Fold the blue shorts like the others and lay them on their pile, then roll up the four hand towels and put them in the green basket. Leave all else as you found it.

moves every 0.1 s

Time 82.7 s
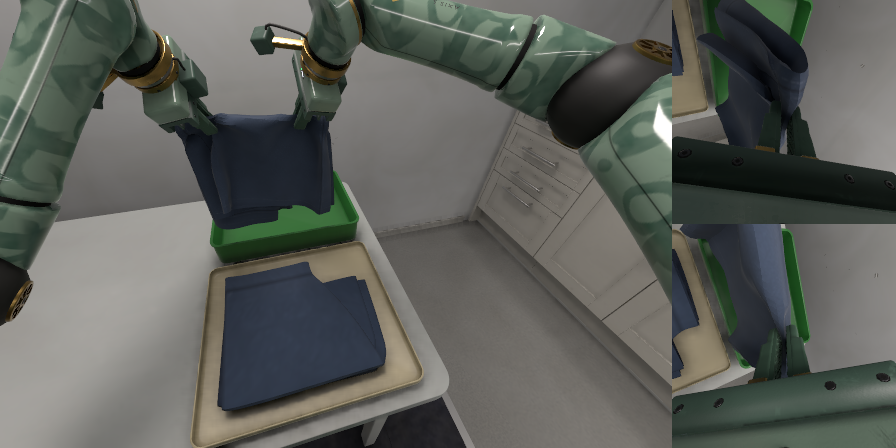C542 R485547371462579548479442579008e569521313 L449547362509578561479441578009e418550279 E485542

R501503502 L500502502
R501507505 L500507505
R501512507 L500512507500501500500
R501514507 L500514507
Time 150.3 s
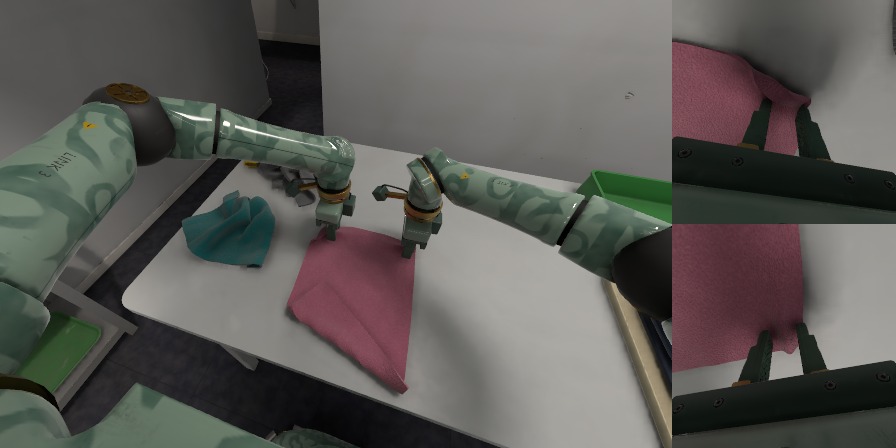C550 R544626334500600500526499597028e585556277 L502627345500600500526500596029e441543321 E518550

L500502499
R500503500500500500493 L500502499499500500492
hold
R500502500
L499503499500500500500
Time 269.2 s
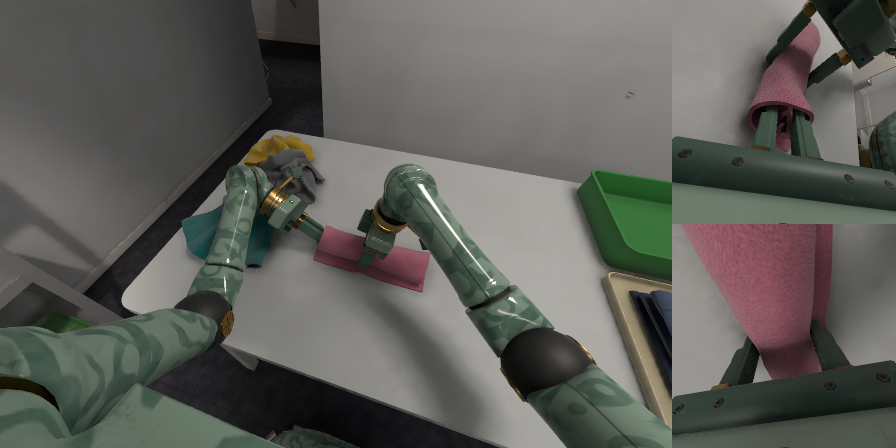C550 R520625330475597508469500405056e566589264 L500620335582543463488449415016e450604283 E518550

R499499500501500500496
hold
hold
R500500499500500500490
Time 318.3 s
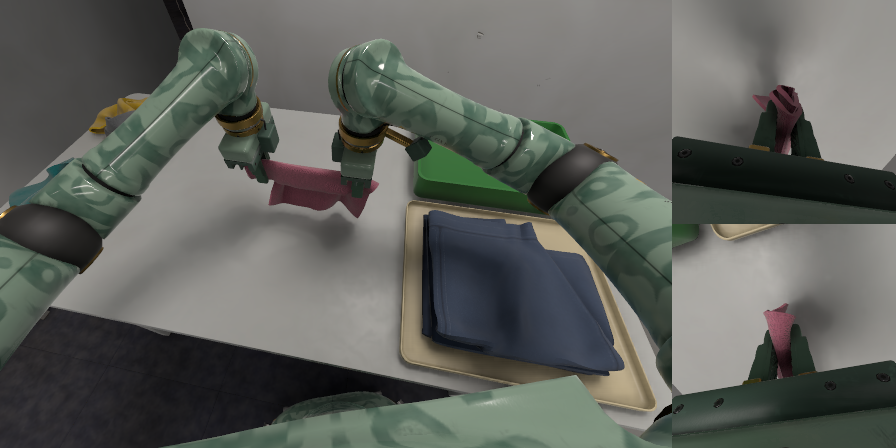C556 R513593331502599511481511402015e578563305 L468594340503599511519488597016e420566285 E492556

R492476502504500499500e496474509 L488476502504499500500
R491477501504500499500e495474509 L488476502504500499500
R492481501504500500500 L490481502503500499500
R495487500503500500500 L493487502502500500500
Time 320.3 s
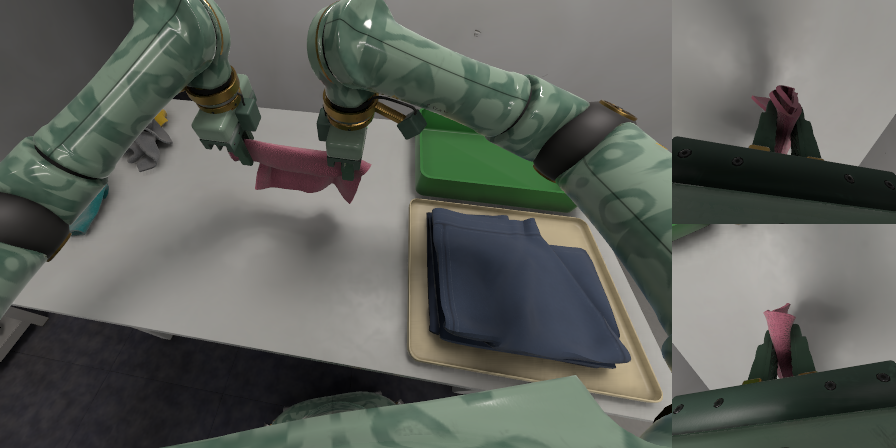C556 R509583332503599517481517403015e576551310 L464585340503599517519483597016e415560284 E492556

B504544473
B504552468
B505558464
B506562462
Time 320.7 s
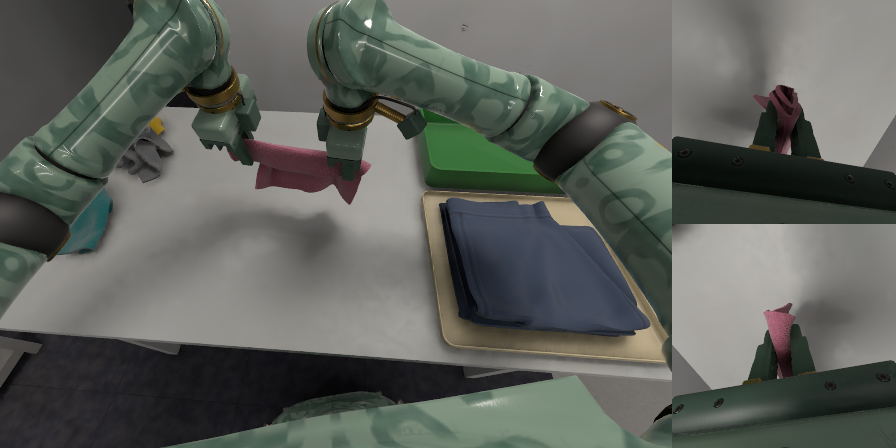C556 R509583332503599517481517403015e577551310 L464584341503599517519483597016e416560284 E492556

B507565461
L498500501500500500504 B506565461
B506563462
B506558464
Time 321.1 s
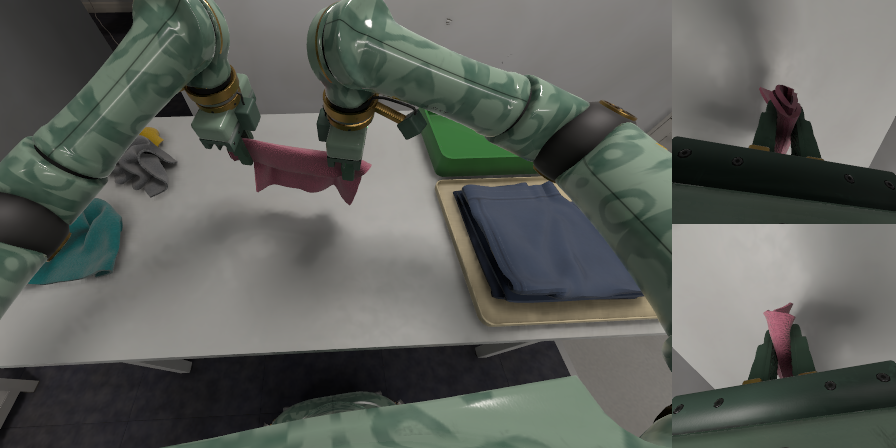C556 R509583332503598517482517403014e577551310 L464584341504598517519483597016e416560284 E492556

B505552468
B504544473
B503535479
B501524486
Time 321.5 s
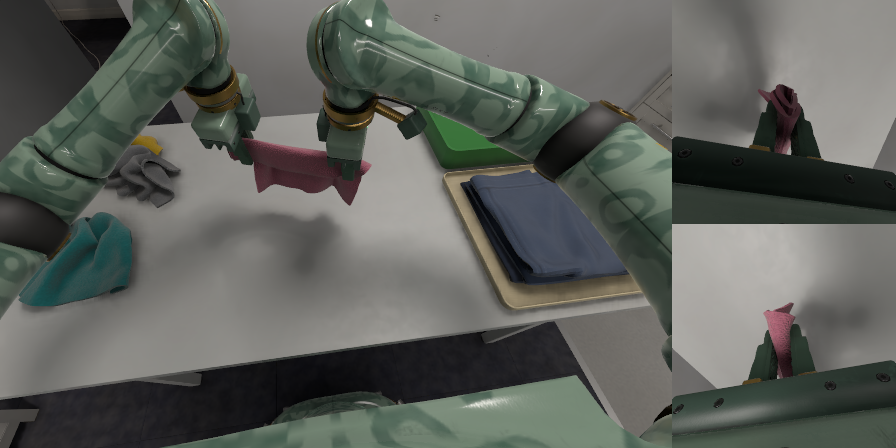C556 R509583332503598517482517403014e576551309 L464584341504598517519483597016e415560285 E492556

B500513493
hold
hold
hold
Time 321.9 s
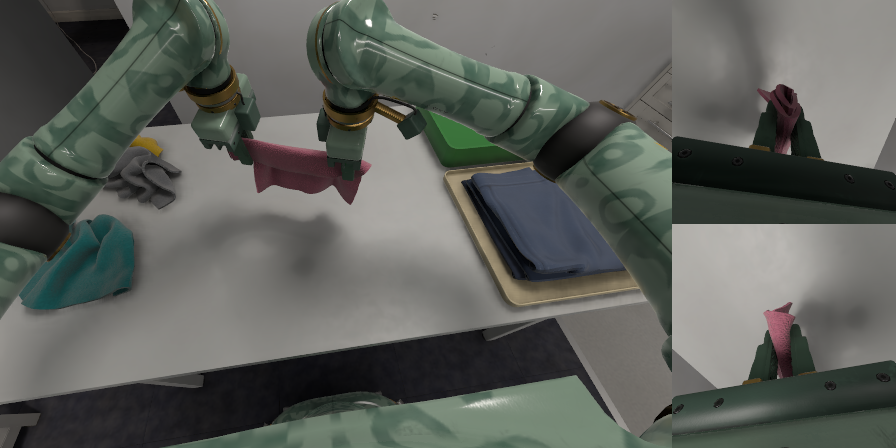C556 R509583332503598517482517403014e575551309 L464584341503598517519483597016e414560285 E492556

hold
hold
hold
R500499499500500500500 L500499499
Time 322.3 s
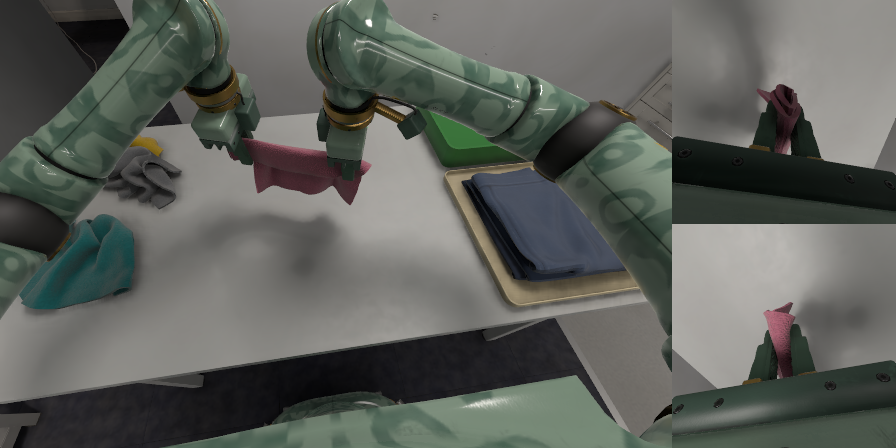C556 R509583332503598517482517403014e575551309 L464584341503598517519483597016e414560285 E492556

hold
hold
R501500500
hold
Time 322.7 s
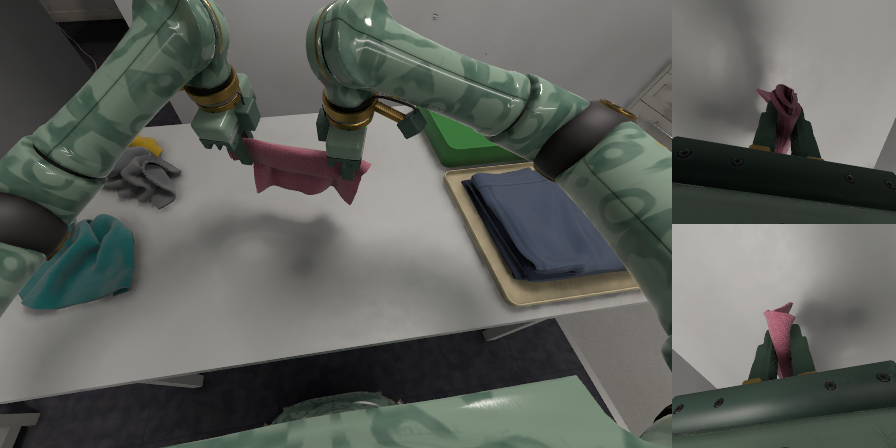C556 R509583332503598517482517403014e575551309 L464584340503598517518483597016e414559285 E492556

hold
hold
hold
hold
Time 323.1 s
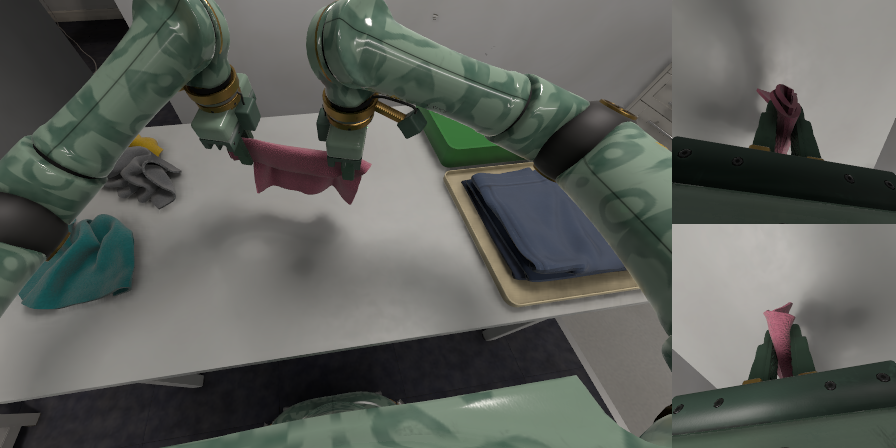C556 R509583332503598517482517403014e575551309 L464584340503598517518483597016e414559285 E492556

hold
hold
hold
R502501495500499500500 L501501494500499500500
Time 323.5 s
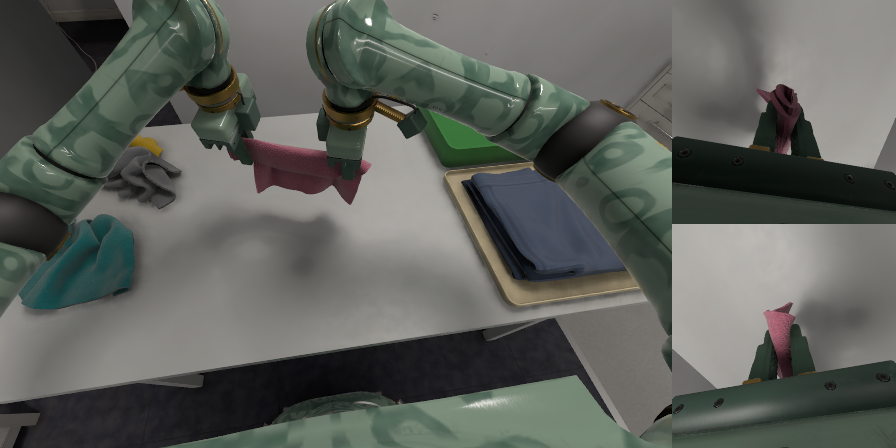C556 R509583332503598517482517403014e575551309 L464584340503598517518483597016e414559285 E492556

R504501491499497500500 L503502486499497500500
R506502486499496501500 L505503477499495500500
R508503482499495501500 L506503471499494500500
R508504480498493500500 L507505468498493500500
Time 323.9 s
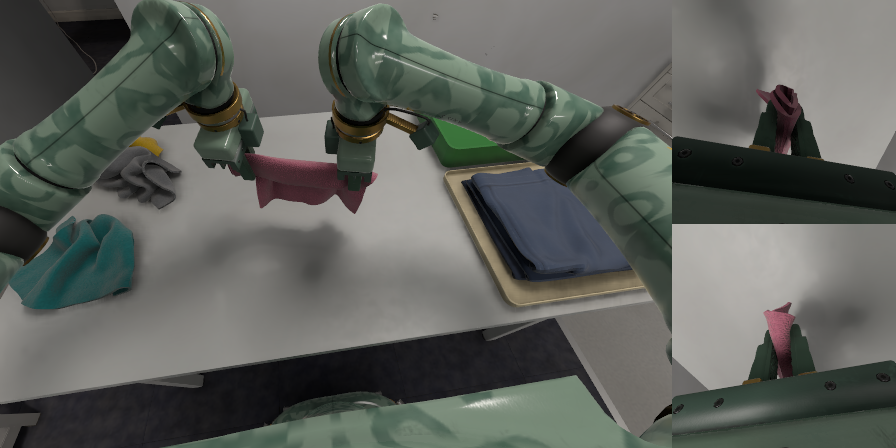C556 R512585325501599516490516402014e579552308 L466586330502599517511483598016e409558283 E492556

R508505480498493500500 L507506468497493500500
R507506480498493500500 L507506469498493500500e492497497
R507506479499493500500 L507507468498493500500e493499496
R507506477500493500500 L507508466499493500500e493499496
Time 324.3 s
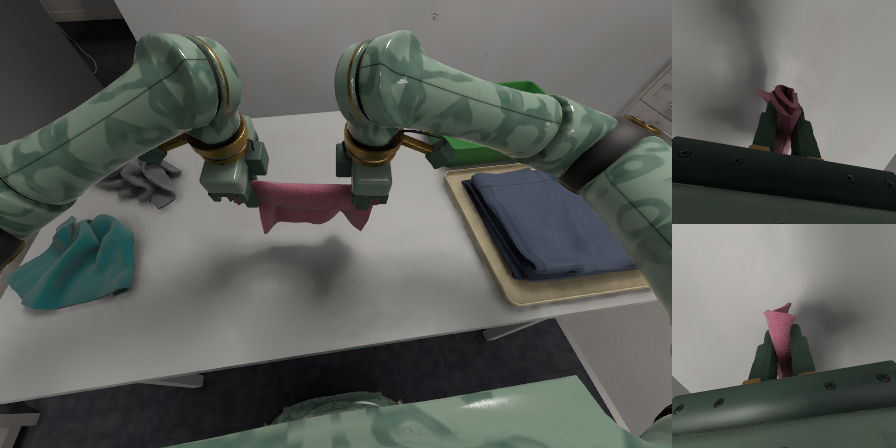C556 R515587317500599515500515401014e584554306 L469589317500599515500485599016e406557282 E492556

R507507475501494500500e508509495 L507508463500494500500
R506509474501494500500 L507510463500494500500
R505510476501494500500 L507511465500494500500
R504512481501494500500 L506513472501494500500
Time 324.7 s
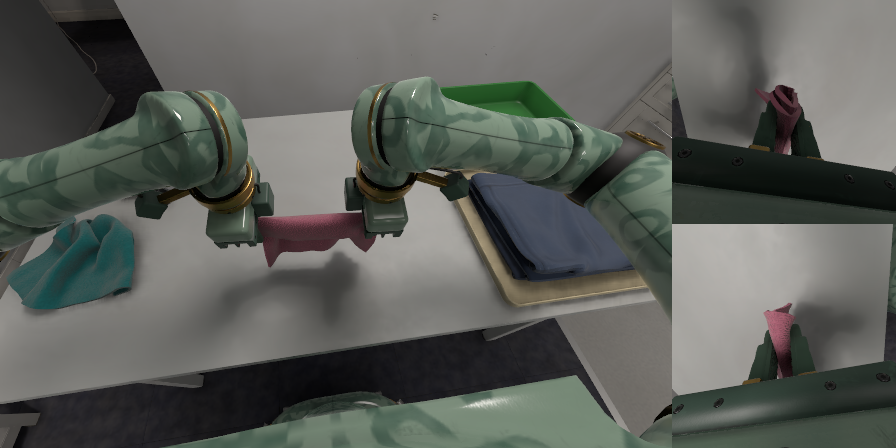C556 R517592307498599517508517402014e587558304 L471593302498599517492483598016e403556280 E492556

R503515487501494500500 L504515481502495500500
R501520498505496500500 L501521494504497500500
R499525508509498501500e501533486 L499525506508498501500e502530489
R497525517513499502500e500539481 L497525516513499502500e503535486
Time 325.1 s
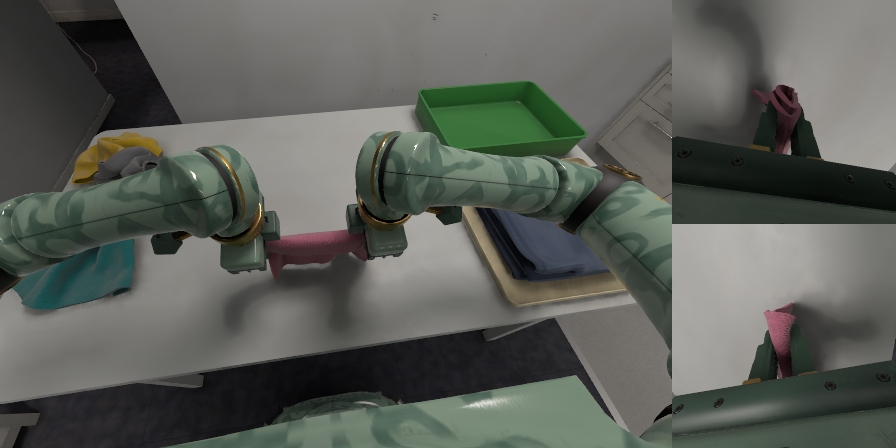C556 R517601307496597525512525404014e588567300 L472602301497597525488475596014e403563278 E492556

R496523522516500502500e499540478 L497523523515500502500
R497520526517500502500 L496520526516500502504
R497518527517500502500 L496518527517500502500
R497516526517500502500 L496516527518500503500
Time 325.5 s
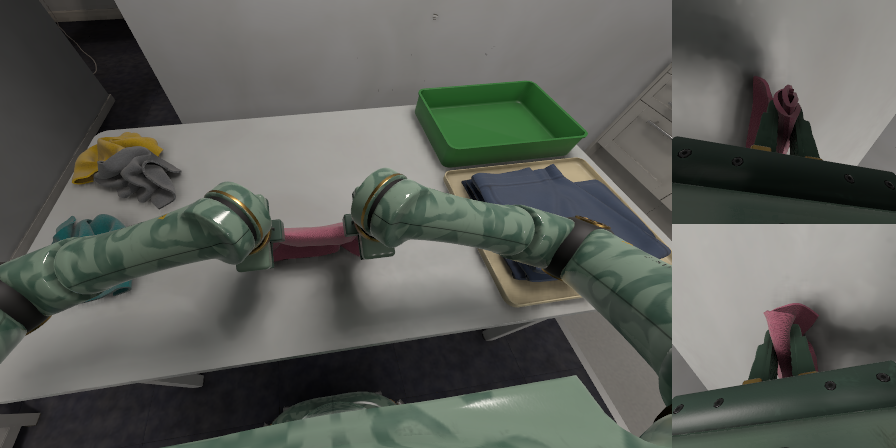C556 R516610318494589546511546412014e588582291 L470611312494589546488454588014e404577271 E492556

R497515525518500503500 L497515525518500503500
R497515523518500503500 L497515523517500502500
R497514521517499502500 L497514521517501502500
R498511516514499502500 L497511516514501502500
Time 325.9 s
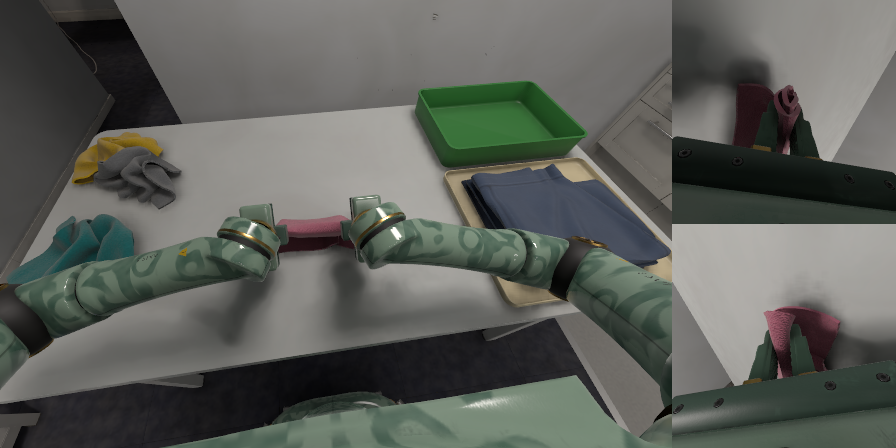C556 R515616328492575565510566425014e590587285 L469618322491575565490434575014e404582266 E492556

R499507510510499502500 L498507510510501501500
R500503505 L499503505
L500500501502500501500
R500499501501500500500
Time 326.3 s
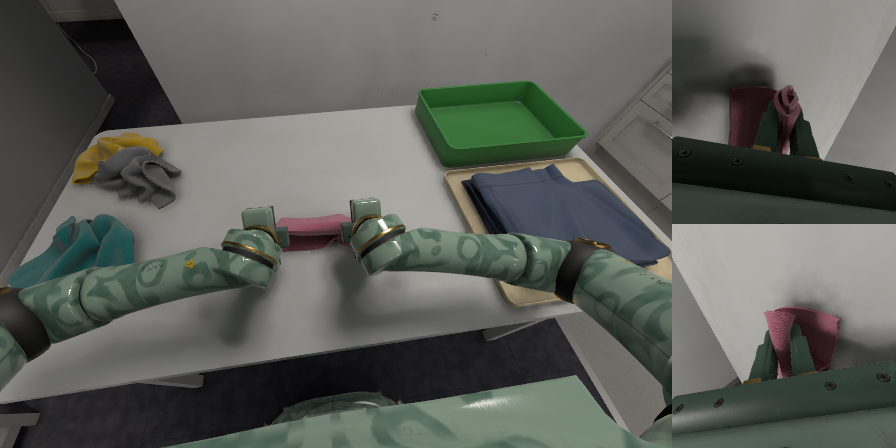C556 R514618330490571569509570429014e591587285 L469619324491571570491430571013e404583265 E492556

R500499500 L500500500501500500500
hold
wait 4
L499498499
hold
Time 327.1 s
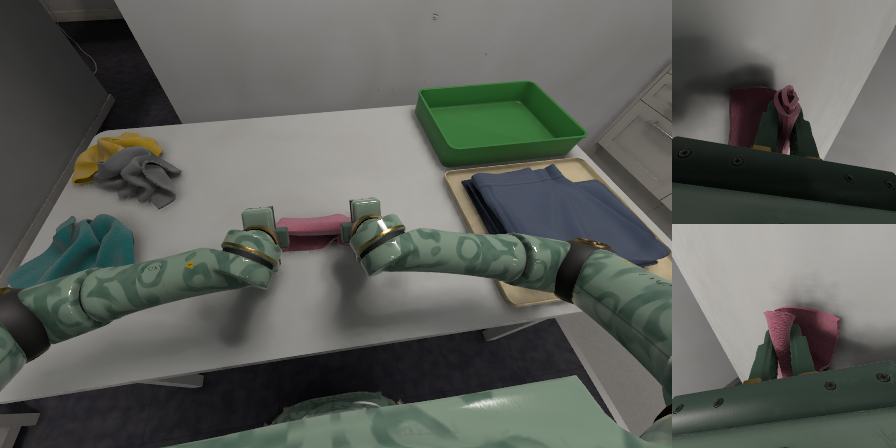C556 R514618330491571570509570430014e591588285 L469619324491571570491430570013e404583265 E492556

hold
hold
R500500500501500500490 L500501500500500500510
R500502500501501500510 L500503500501500500511
L499503500
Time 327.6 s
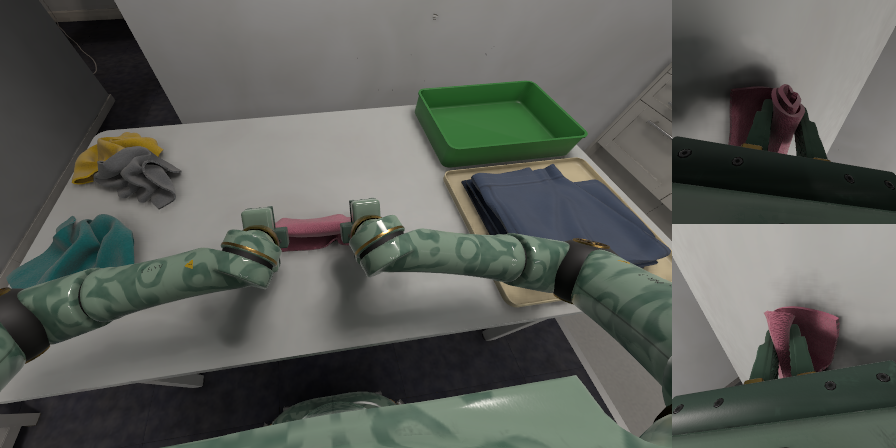C556 R514618330491571570509571430024e591588284 L469619324491571570491429570025e404583264 E492556

R500501499501500500508 L499502500501500500508
R500499497 L500499499500500500500
R501498496500500500504 L501498497500500500504
R501497497 L501497496
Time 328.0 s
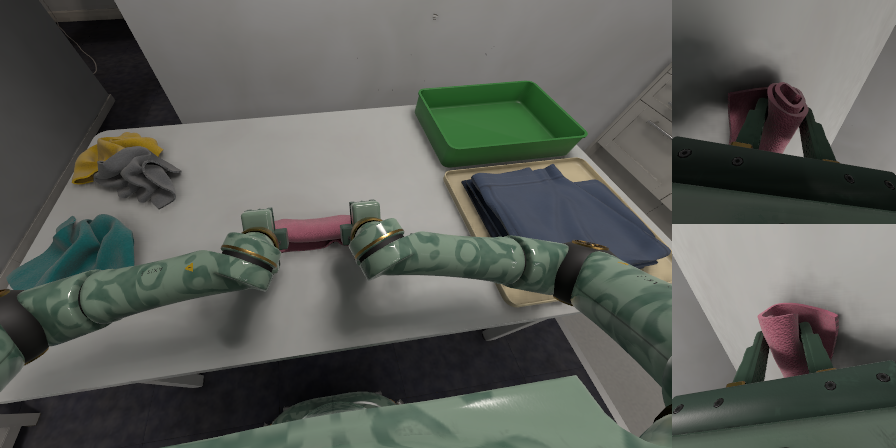C556 R514618329491570571509571430036e591588284 L468620324491570570491429570037e404583264 E492556

R500497498 L500497497
L500497499
R500499499
hold
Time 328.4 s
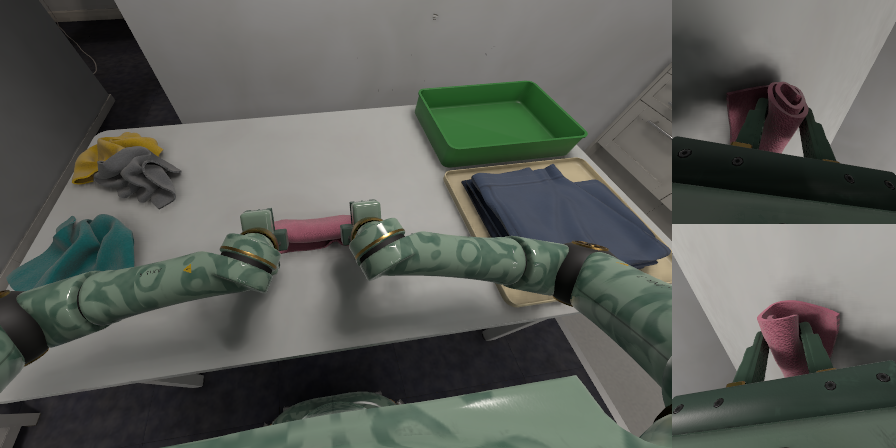C556 R514617329491570570509571430036e591588284 L469619323491570571491429570037e404583264 E492556

hold
R501497495 L501497495499500500500
R501493490499500500504 L501494490499500500504
R502489486498500500500 L501490485498500500500
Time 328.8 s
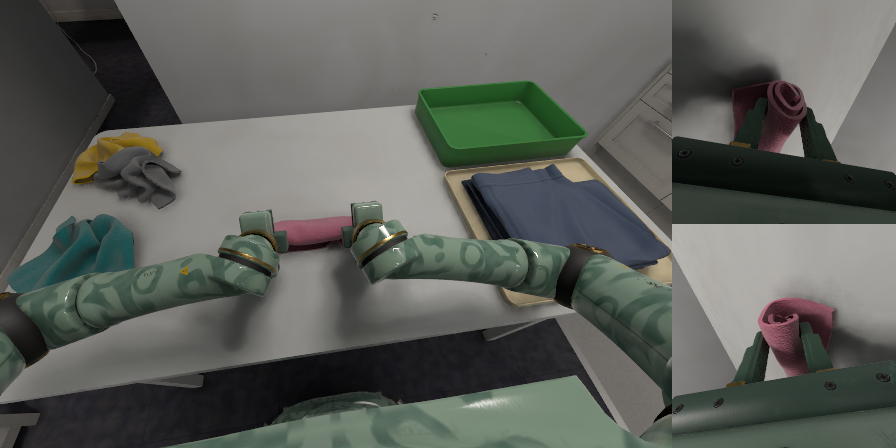C556 R515616326491571570509570429040e591589283 L469617320491571570491430571041e404584263 E492556

R503487485497500500509 L500487484497500500508
R504486488495500499500 L500486487495500500500
R505486492493500499509 L499486491493500499508
R506486496490500498500 L498485494490499499500
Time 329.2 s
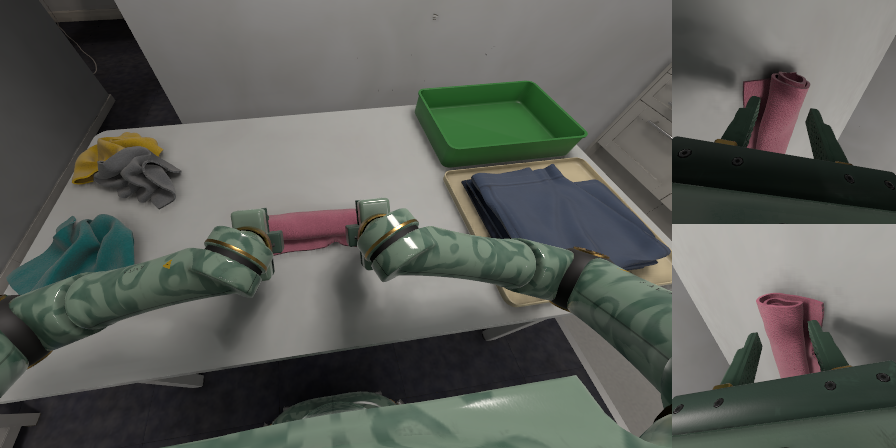C556 R517610321492577563510564424054e590590282 L468611315492577563490436576054e404584263 E492556

R506486497487501498508 L496485495487499499508e501490511
R507485498486500498500 L494485496485500498500
R507485499486500498504 L492485497486500498504
R506487500489500498500e501480518 L493487498489500499500
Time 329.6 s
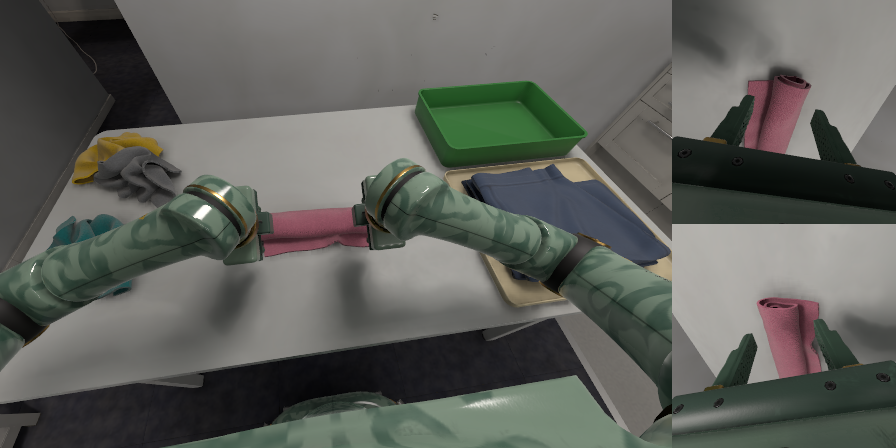C556 R520604321494588547511547413066e589587287 L466605313494588547489453588066e403579268 E492556

R504490501492500499500e503479517 L495491499492500499500
L497495500
R501498500498501500500 L499498500
hold
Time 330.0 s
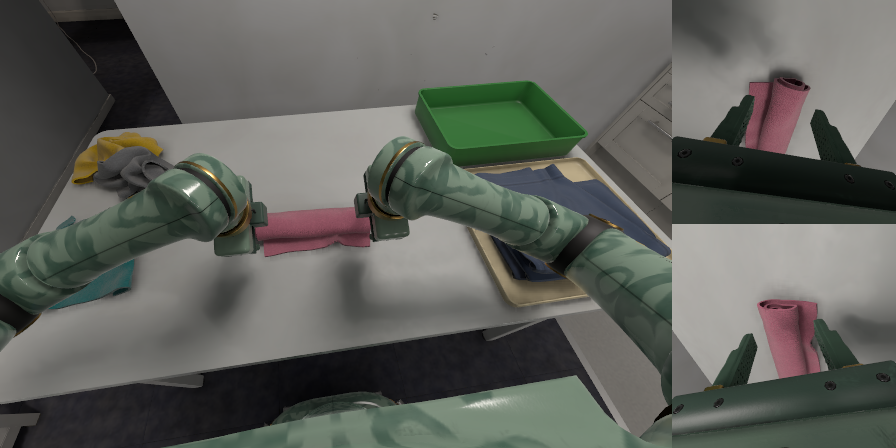C556 R520602321494591542511542410066e590581291 L465603313495591542489458590066e402575269 E492556

hold
R497500504497500500503 L502500504496500499503
R493502509493499499509 L505501510493500499509
R489504514489499499500 L507504516490500498500
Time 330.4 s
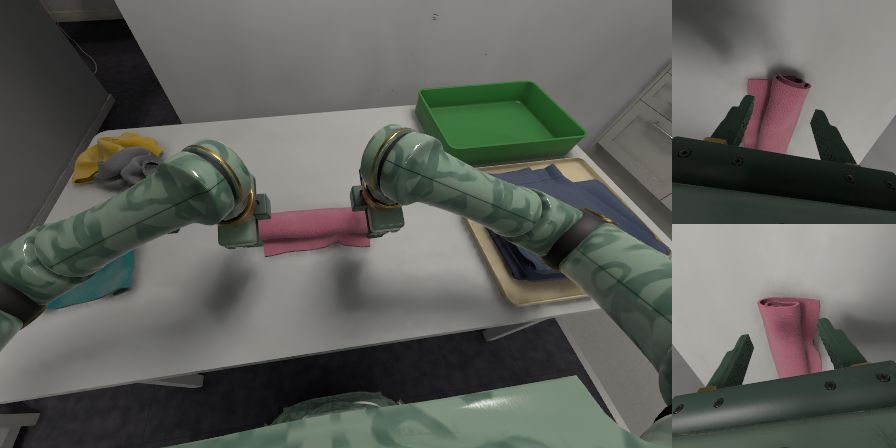C556 R518603323495593535512536407075e588580293 L466604316495593536488464593066e403574271 E492556

R487506517487500499506 L508506518487500497516
R487508516486500500500 L508507516485500496500
R489509513485500500506 L508509514485500496522
R491510509485499500500 L507511510486500496500
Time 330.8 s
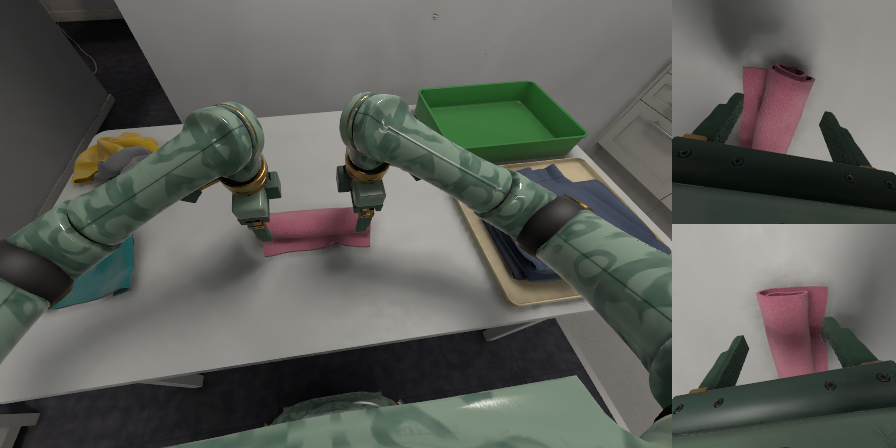C556 R513606330496599514513514402087e580578297 L470608323500599514487486598088e410573277 E492556

R493512506486499499500 L506512507487500497500
R494515503490500499500e485505499 L504514504490500498500e514506503
R496517502494500500500 L503517503493500499500
R497522501495500500500 L503522501495500499500
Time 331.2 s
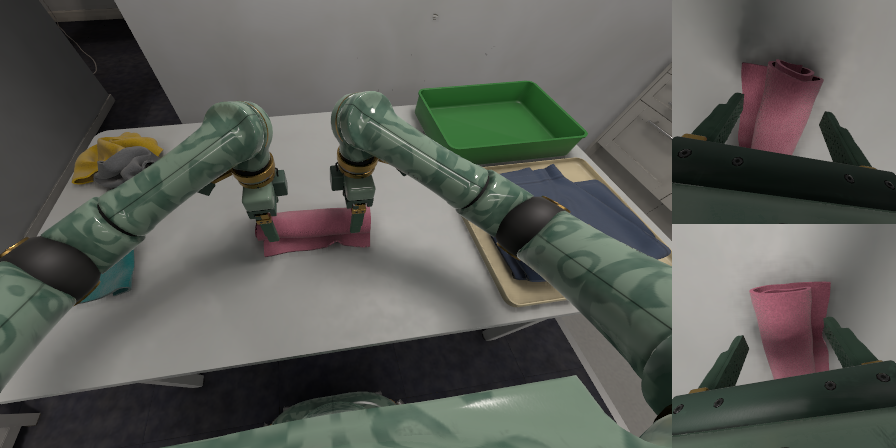C556 R511613332497600499513500401087e573579297 L471615326503600499487501599088e416574279 E492556

R498525501496500499500 L502525501496500499500
R498521500497500499500 L501522500497500499500
R500515499498500500500 L500515499498500500500
R500507499 L501507499
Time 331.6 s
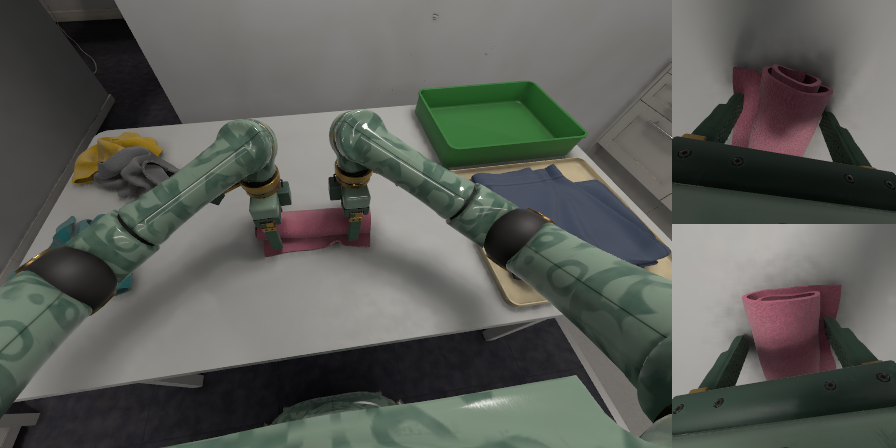C556 R510622332497600494513494401087e570583295 L472623325504600495487506599088e419579277 E492556

hold
hold
hold
R500500500500500500485 L500500500500500500485
hold
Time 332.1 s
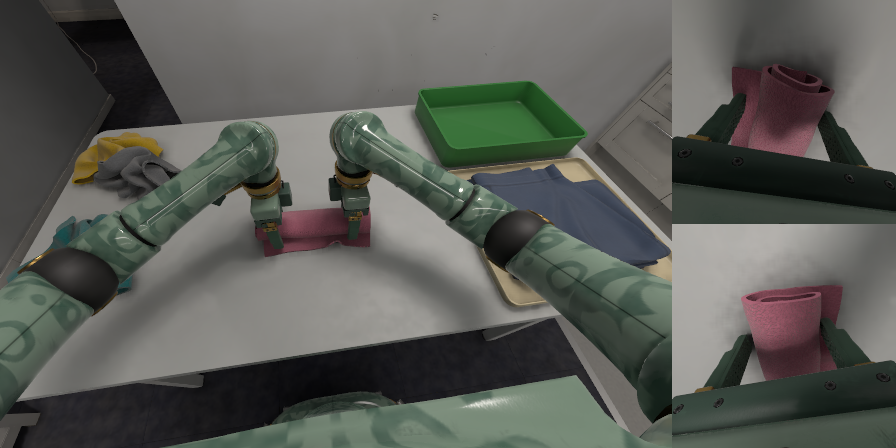C556 R510622332497600494513495401072e570583295 L472623326504600495487506599073e420579277 E492556

hold
hold
R500500499500500500485 L500500499500500500484
hold
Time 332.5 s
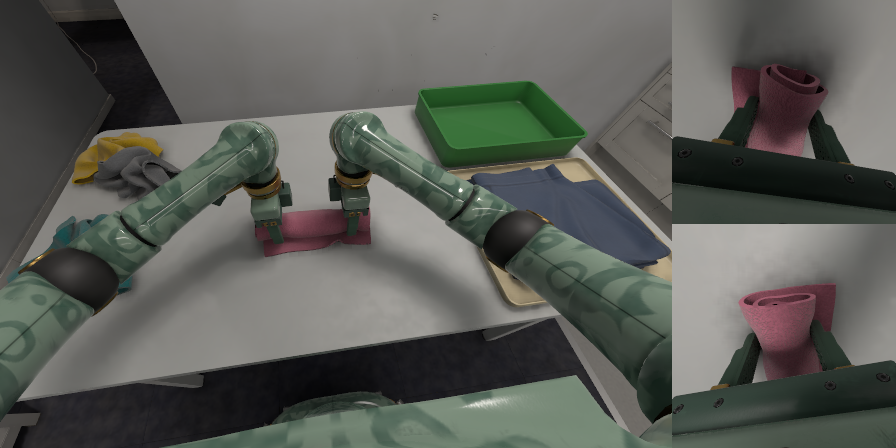C556 R510622332497600494513495401057e570584295 L472623326504600495487506599057e420579277 E492556

hold
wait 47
R501500500500500500490 L500499500500500500490
R501500500500500500490 L500500500500500500490
R500500500500500500490 L500500500501500500490
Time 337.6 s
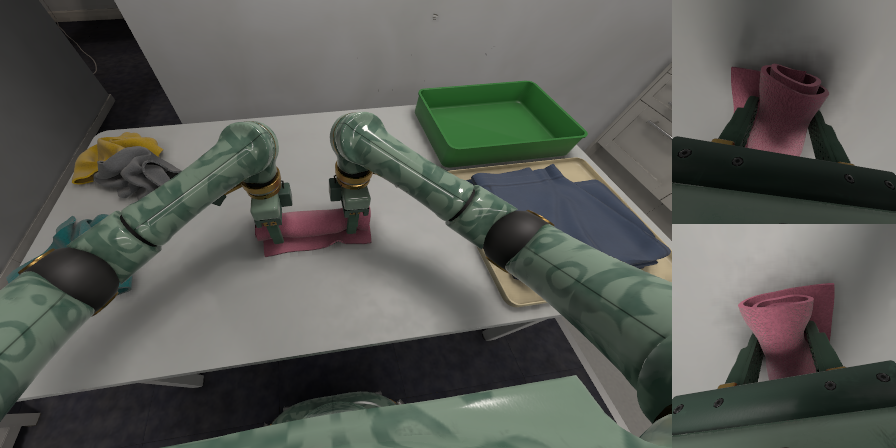C556 R510622332497600494513494401043e570584295 L472624326504600495487506599057e420579277 E492556

hold
R500499499 L500499499500500500500
L500499499500500500495
hold
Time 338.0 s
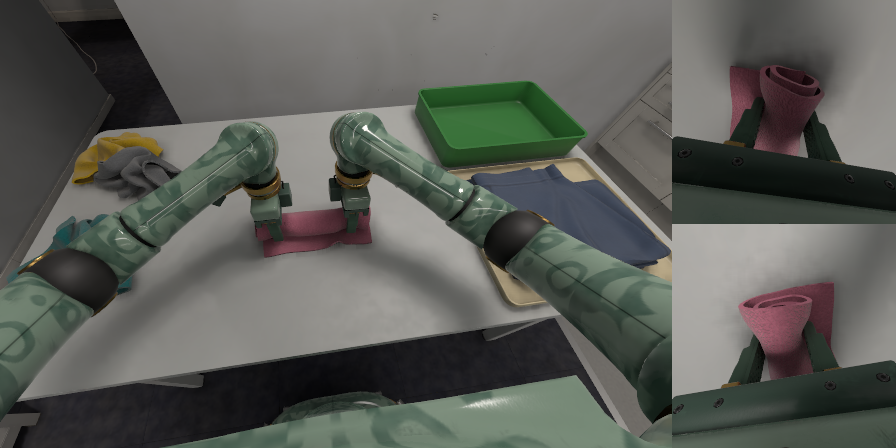C556 R510622332497600494513494401043e570584295 L472623326504600495487505599044e419579277 E492556

hold
R500500500501500500490 L500500499500500500490
R500500500501500500490 L500500499500500500490
R500500499500500500490 L500500500500500500496
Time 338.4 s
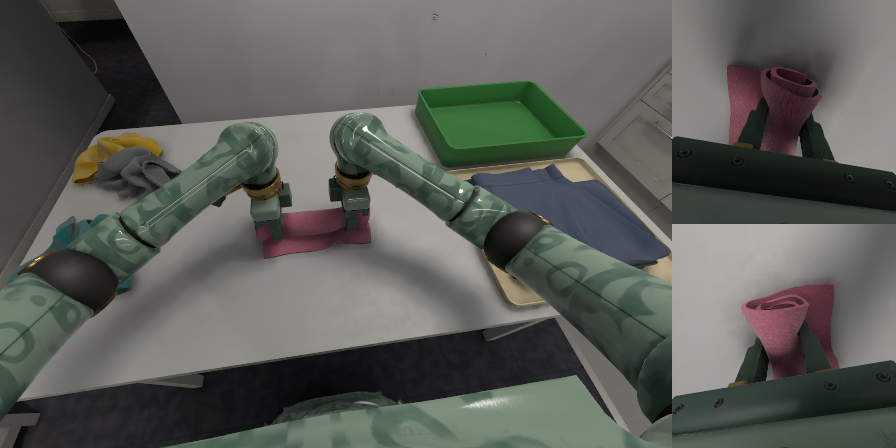C556 R510622332497600495513495401033e570584294 L472624326504600495487505599031e419579277 E492556

L500500500
R500500500500500500497
hold
hold
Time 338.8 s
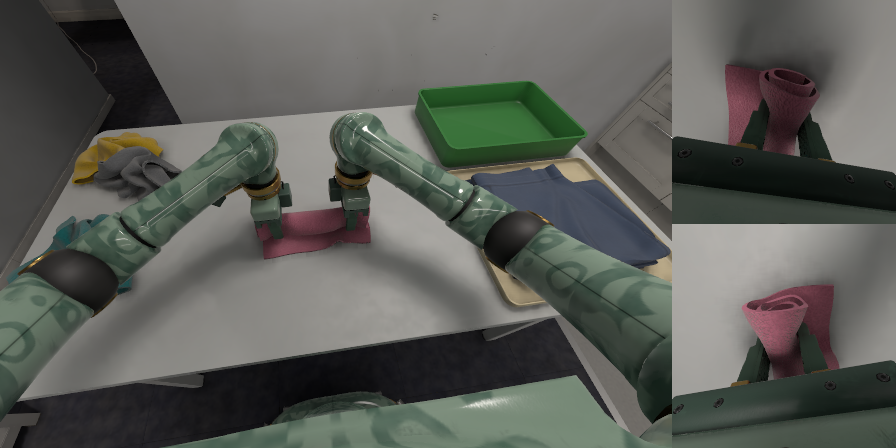C556 R510622332497600495514495401030e570584295 L472624326504600495487505599031e419579277 E492556

R500500499500500500490 L500500499500500500490
hold
L500500500500500500497
R501500500500500500490 L500499500500500500490
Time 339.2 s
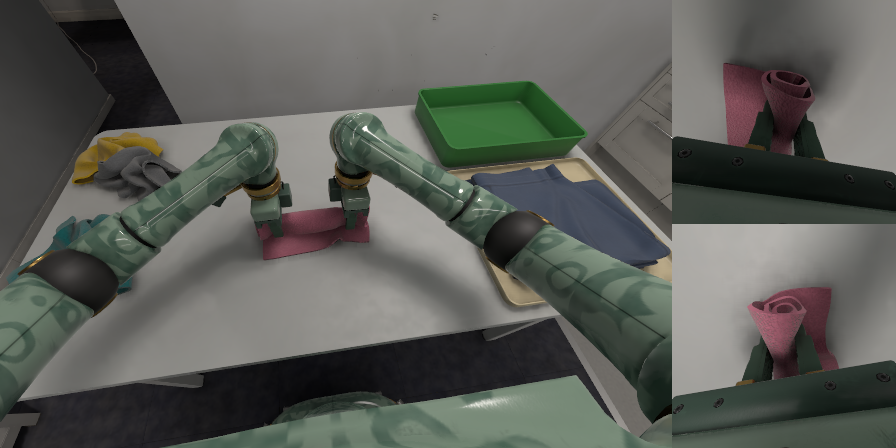C556 R510622332497600495514495401020e570584295 L472624326504600495487505599017e419579277 E492556

R501500500500500500490
R500500500500500500490
hold
L500500499500500500494
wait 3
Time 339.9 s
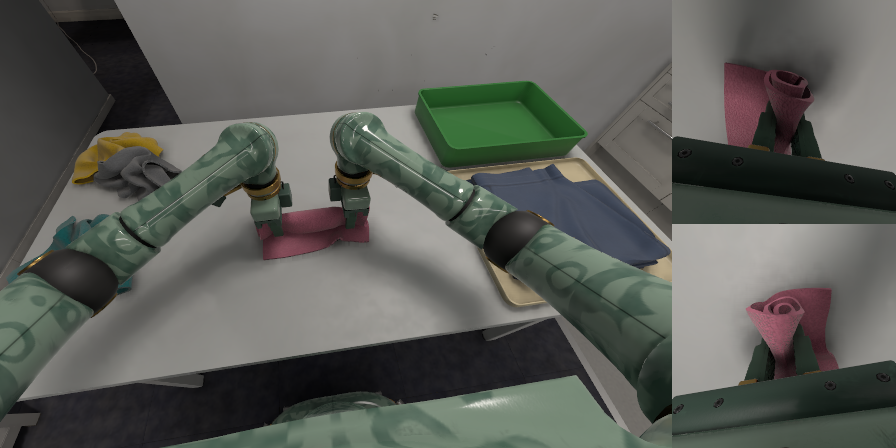C556 R510622332497600494514495401020e570584295 L472624326504600495487505599017e419579277 E492556

R501499499504501500500e501505496 L499499500503500501500
R501497499508501500500 L499497500507500501500
R501496498512500501500 L499495500512500502500
R500494498515500502500 L499493501516500502500
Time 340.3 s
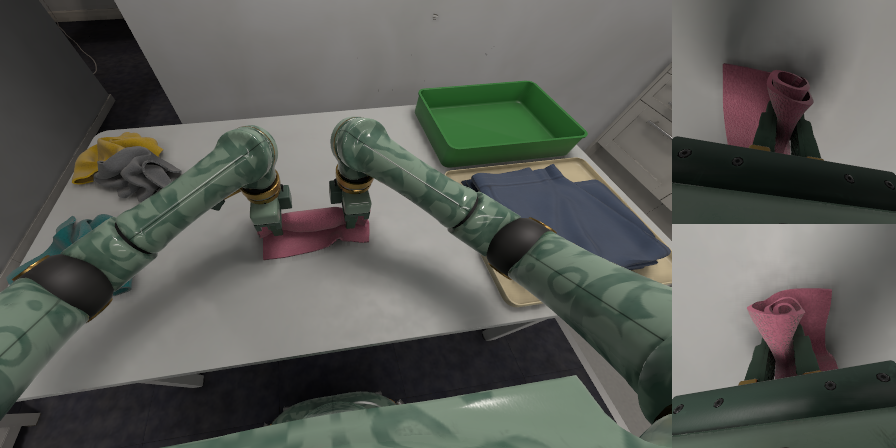C556 R511621332496600505513505401020e572586292 L472623326503600505487495599015e417581275 E492556

R500495498517500502500 L499494501517500502500e492512486
R500496499517501502500 L499496500517500502500
R501497499517500502500 L499498500517500503500
R501497499517500502500 L500498500518500503500
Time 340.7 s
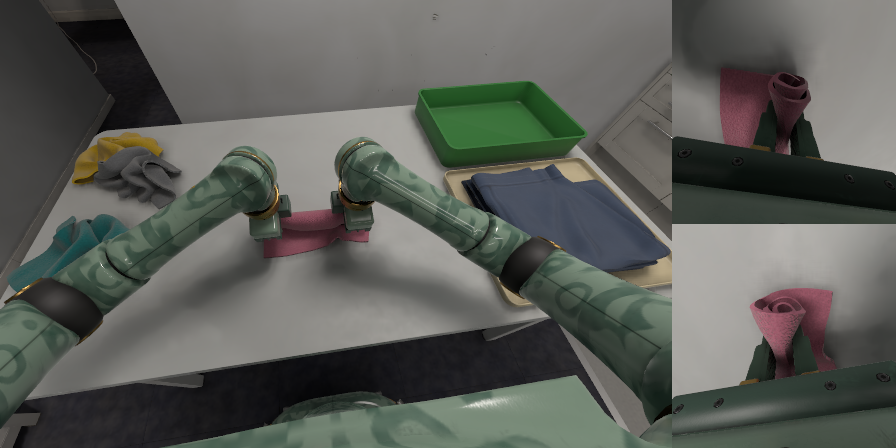C556 R511620331493595530512530405018e577591287 L472621326500595530488470595015e414585269 E492556

R500498499517500503500 L500497500518500503500
R500498499518500503500 L500497499518500502500
R501497499518500502500 L499498499517500502500
R501497499517500502500 L500498499517500503500
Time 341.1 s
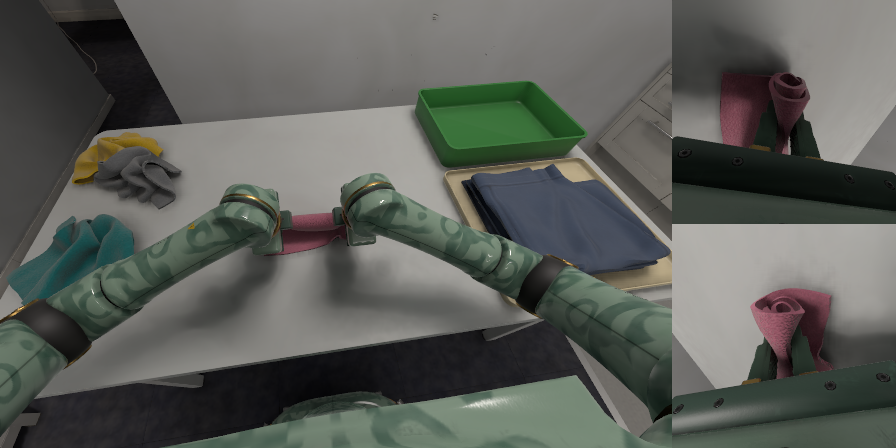C556 R511619331490584553510554416015e582594281 L472620326497585553489447584015e411589263 E492556

R500498499517500502500 L500498500518500503500
R501499499518500502500 L500498499518500502500
R500499498518500502500 L499499499518500502500
R501500498517500502500 L499500498517500503500
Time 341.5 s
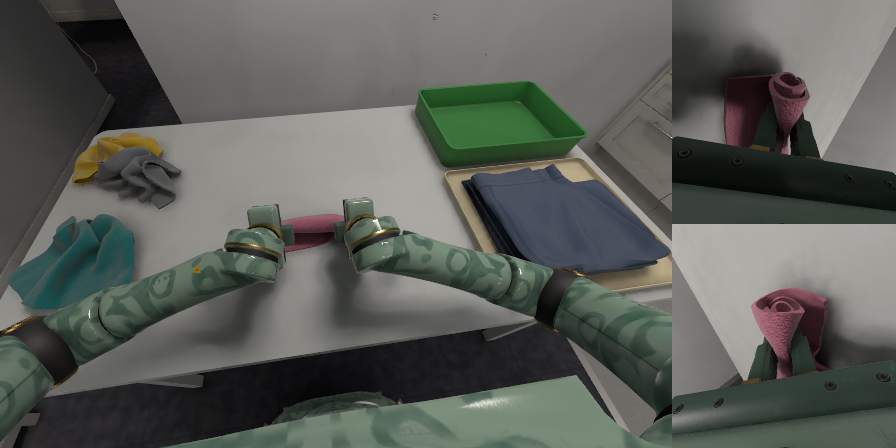C556 R511618331488568572508573433015e587596277 L472620326494568573491427568015e408592258 E492556

R501500498514500502500 L500500499514500502500
R501500499510500502500 L500500499510500501500
R500500500505500501500 L500500499505500501500
hold
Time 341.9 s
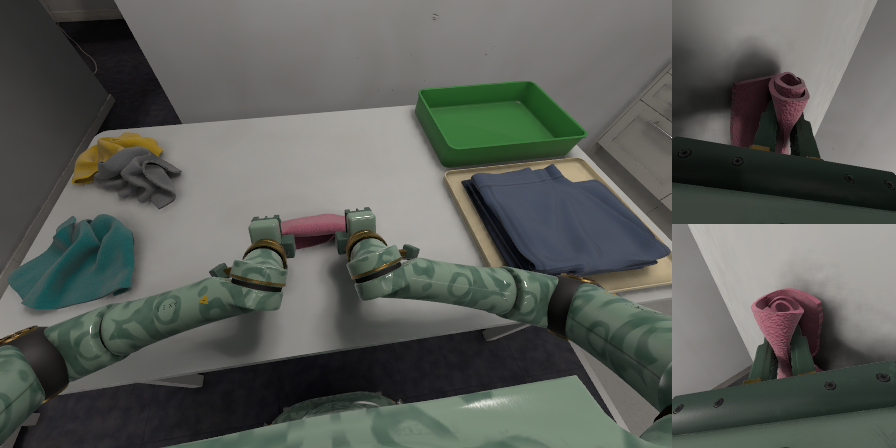C556 R511619330486556581507583444014e589596275 L472620325493557582493418556015e407593255 E492556

hold
hold
R500498499501500500510 L500498500501500500510
R500497498 L500497499
R500497497 L500497498
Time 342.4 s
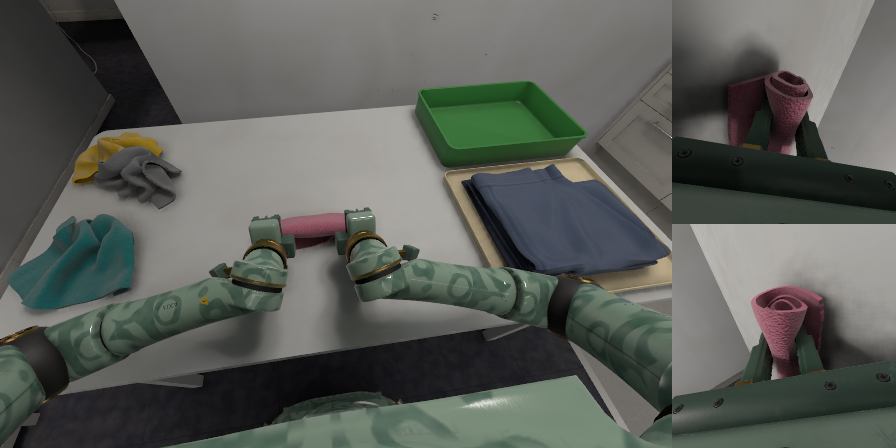C556 R511618330486556582507583445025e589597275 L472619325493556583493417556025e407593255 E492556

R501497497500499500504 L500497497501500500504
R501497497 L500497496
R500497497 L500497496
R500498497 L500498497
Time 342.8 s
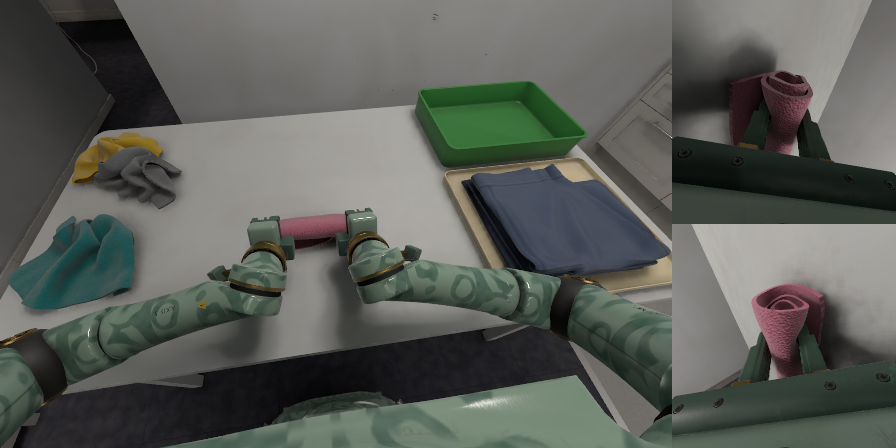C556 R511617329485556582507583445029e590597274 L472618324493555583493417555029e407593255 E492556

R500499497 L500499498
L501499498
R500499499500500500503 L501499499500500500503
hold
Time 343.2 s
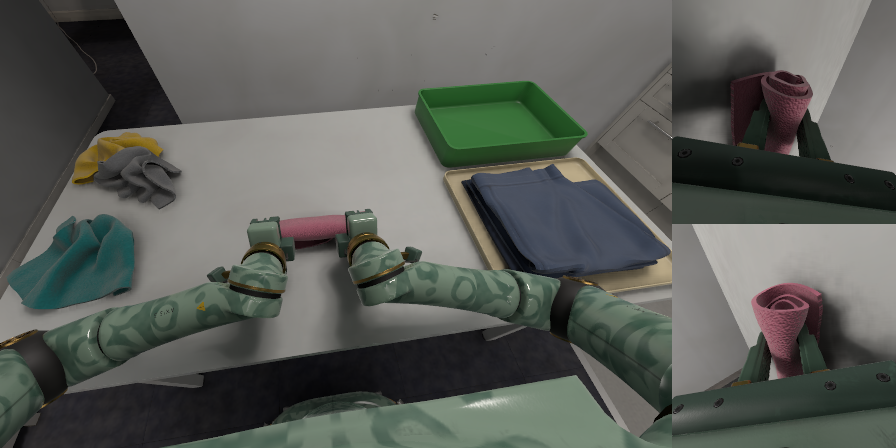C556 R511617328486556582507583445032e590597274 L472618323493555583493417555030e407594254 E492556

hold
R500500500500500500497 L500500500500500500497
hold
L500499499
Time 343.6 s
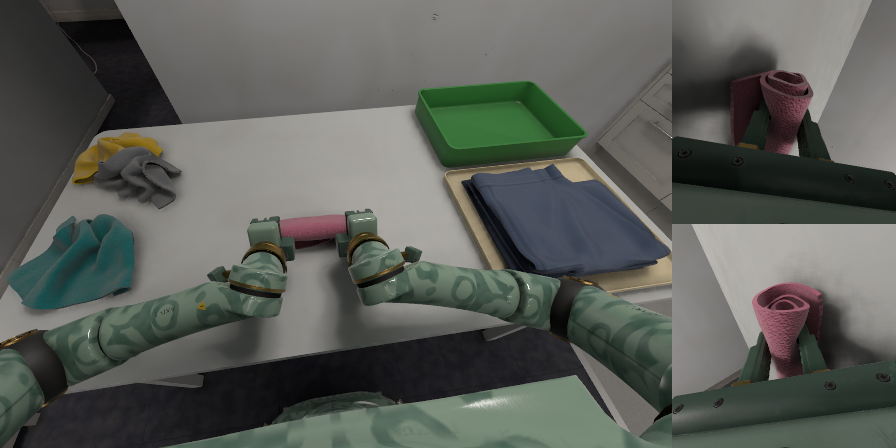C556 R511617328485556582507583445029e590597274 L472618324493555583493417555029e407594254 E492556

hold
hold
R502496493500501500503 L500497493499500500503
R503493486499501500506 L501494486499500500507
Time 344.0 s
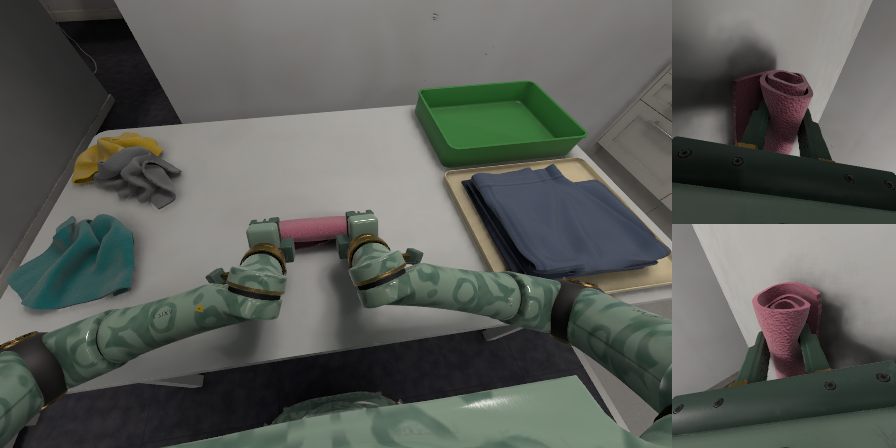C556 R511616326486556582507583444035e590597273 L472617321493556582493417556036e407594254 E492556

R502489480498500500500 L503490481498500500500
R502488480497500499507 L503488480497500500507e505506494
R502487486494500499500 L503488485493500499500e507505498
R501488493490501498509 L501488493489499499508e510505502
